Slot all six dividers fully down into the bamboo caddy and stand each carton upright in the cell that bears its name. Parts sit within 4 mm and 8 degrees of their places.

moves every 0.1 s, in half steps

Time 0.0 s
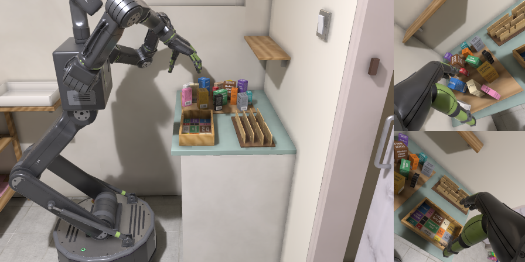C527 R486607596500600501599500511096t515488623i521606624m504606625r487607622l472604602e443537521 L480619672500600500401500489096t515512623i521394624m504394625r487393622l472396602e422625710

R499498497 L499498497
hold
Li501500500r500511501l500502501
Li502500500m501500500r500542494l502524507
Li502500500m502500500r502563467l506554496
Lr503550448l507560468
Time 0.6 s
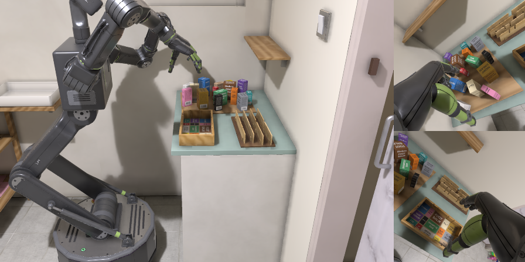C527 R486607596500600500599500511096t515488623i521606624m504606625r487607622l472604602e443537521 L480619672500600500401500489096t515512623i523395624m505394625r488439612l474425609e422625710

Ll505537455
Ll501510466
Ll500500486
Lr500499495l500499494
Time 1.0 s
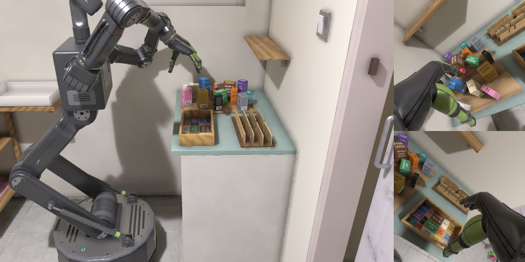C527 R486607596500600500599500511096t515488623i521606624m504606625r487607622l472604602e443537521 L480619672500600500401500489096t515512623i523394624m506394625r490461570l478462563e422625710

B501497499
Lr500500498 B503491495
Lr500500499 B505481489
B507471483
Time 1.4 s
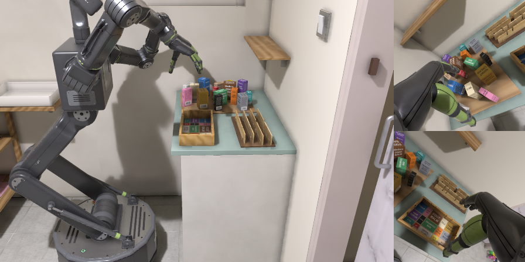C527 R487606592501600500600499510096t515488623i521606624m504606625r487607622l472604602e443537516 L483619668500600499400500490096t515512623i523394624m506394625r490460567l479461560e426625705

B510462479
B512454475
B513447471
B514442467
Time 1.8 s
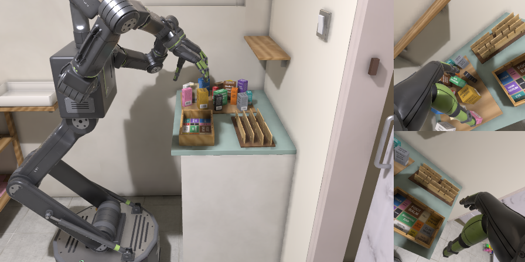C527 R494607564500600500600500502096t515488623i521606624m504606625r487607622l472604602e444537493 L495619640500600500400500498096t515512623i523394624m506394625r490460566l479461560e441625683

B516438464
B516435463
B516433462
B516432462
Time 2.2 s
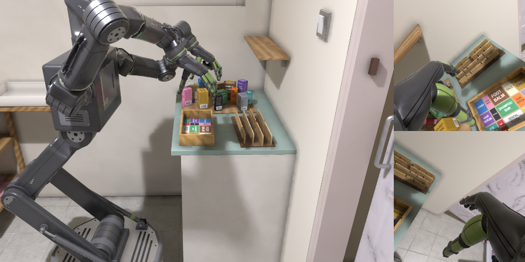C527 R500607525500600500600500491096t515488623i521606624m504606625r487607622l472604602e443537459 L510619600499600500400499509096t515512623i523394624m506394625r490460566l479461560e460625649

B516434464
B516438466
B515443468
B513448470
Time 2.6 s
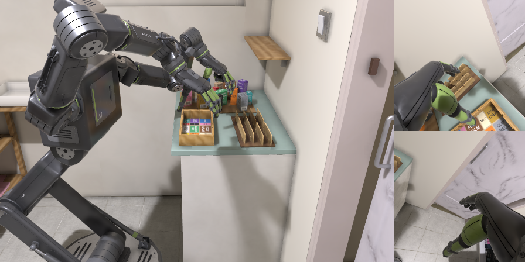C527 R501607490500600501598500482096t515488623i521606624m504606625r487607622l472604602e438537427 L518619564500600500402500518096t515512623i523394624m506394625r490460566l479461560e475625614

B511455474
B510463479
B508471484
B505480489
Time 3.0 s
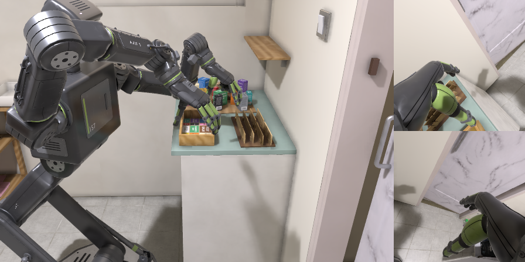C527 R500607461501600501597500475096t515488623i521606624m504606625r487607622l472604602e433537407 L522619534500600500403500526096t515512623i523394624m506394625r490460566l479461560e482625591

B503490494
hold
hold
hold
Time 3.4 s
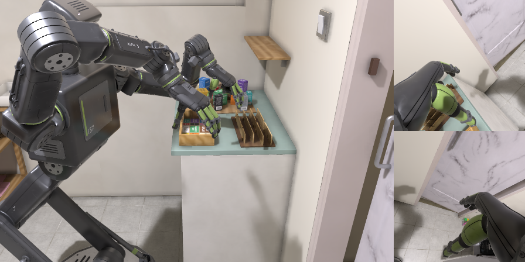C527 R500606458501600500596500474096t515488623i521606624m504606625r487607622l472604602e432537404 L523619531500600500404500527096t515512623i523394624m506394625r490460566l479461560e483625587

hold
L497496495
hold
hold
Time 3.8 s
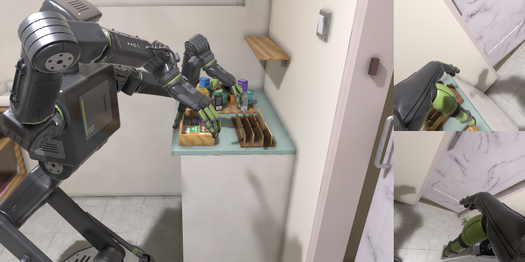C527 R500607458500600500596500473096t515488623i521606624m504606625r487607622l472604602e432537404 L523619530500600500404500527096t515512623i523394624m506394625r490460566l479461560e483625587

hold
R487498481500504500500 L506508515500498500500t500494501i500509501m500507500e483496526
R476498458500508500500 L514520532500494500500t500488501i500515501m500512500e467488548
R461498434500514500500 L525536553500492500500t500486501i500513500m500512500e444480572
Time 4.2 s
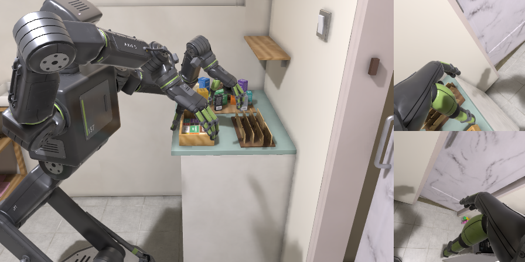C527 R498607454500600500596500471096t515488623i521606624m504606625r487607622l472604602e429537401 L525622534499600500403499525088t515506624i523404626m506401625r490460566l479461560e480624592

R448498415500518500500e449518432 L534546568500490500500t500487500i501511500m500512500e433484573
R443498405500518500500e445532418 L539548579501488498500t500487500i501512500m500512500
R445500401500518500500e444546416 L541550579501488498500t500487500i500513500m500512500
R445500401500520500500e441558417 L541552579500488500500t500488500i500512500m500512500
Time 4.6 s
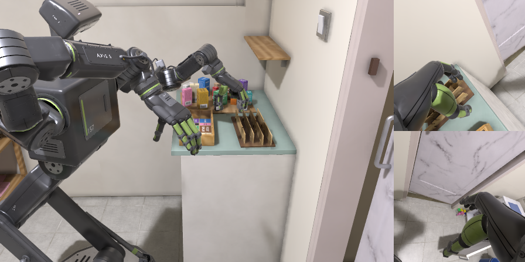C527 R488607438501600501592500460096t515488623i521606624m504606625r487607622l472604602e417544385 L532631548499600500402499518060t515491624i524418625m506414625r490460566l479461560e467622606

R444498403498520499500e442570421 L540552581500488500500t500490500i500512500m500512500e458506524
R445498401497520501500e436574428 L540552581501486498500t500491500i500512500m500512500
R445498401499520502500e433582435 L540552581501486498500t500491500i500511500m500512500
R443498399499520502500 L540552581503488499500t500490500i500506500m500511500
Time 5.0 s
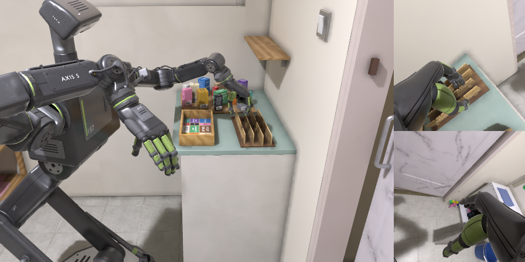C527 R474607414501600501584500445096t515488623i521606624m504606625r487607622l472604602e403560369 L543645568499600499400499507028t515477624i524435626m506432626r490460566l479461560e459622610

R443500401497520501500 L541552579503488499500t500491500i500504500m500505500
R445500401497520501500 L541552579501488498500t500496500m500503500
R445500401497520501500 L539550579501488498500t500498499i500502499m500502499
R445498401497522501500 L531538563500490500500t501489497i499506498m500507498r500499498l500500498
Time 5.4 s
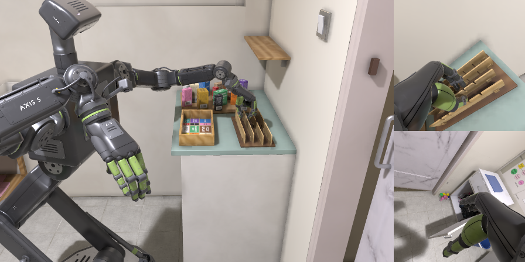C527 R462607393501600500575500433096t515488623i521606624m504606625r487607622l472604602e387579361 L552657586499600500400499499015t515469624i524439625m506438625r490460566l479461560e458624610

R445498401499522502500 L521526543500492500500t500499500i500499500m501500500r500499500l501500500
R446498402499520502500 L510512520501494498500i500498501r500500501
R448498404497518501500 L503504505m500497501l500500501
R458498425497514501500
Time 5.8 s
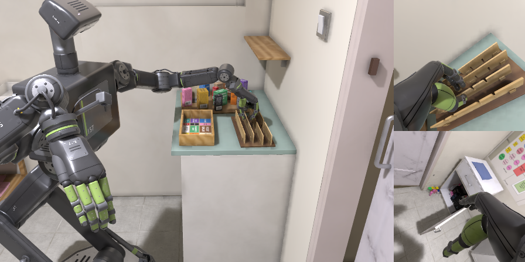C527 R451607373501600500564500423096t515488623i521606624m504606625r487607622l472604602e376597361 L555661592499600500400499494014t515467624i524439625m507439625r490460566l479461560e458626609

R469498447499512502500
R486498472e486508504 Le500500500
hold
hold
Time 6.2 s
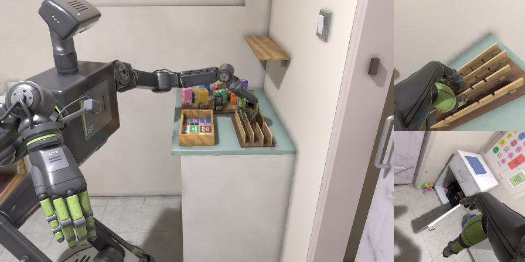C527 R446608366500600501560501420096t515488623i521606624m504606625r487607622l472604602e373601362 L555661592499600500400499494014t515468624i524439626m506439625r490460566l478461560e458626609

hold
R498498499
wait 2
L501496498
hold
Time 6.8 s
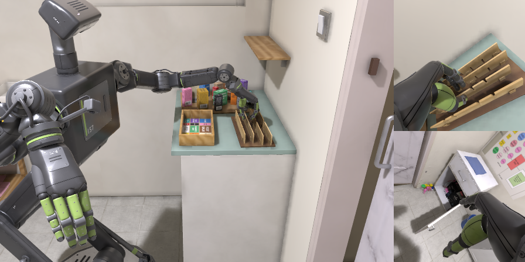C527 R446607366500600500560500420096t515488623i521606624m504606625r487607622l472604602e373601362 L555661592499600500400499494014t515468624i524439626m506439625r490460566l478461560e458626609

L498498499
hold
hold
L502514501
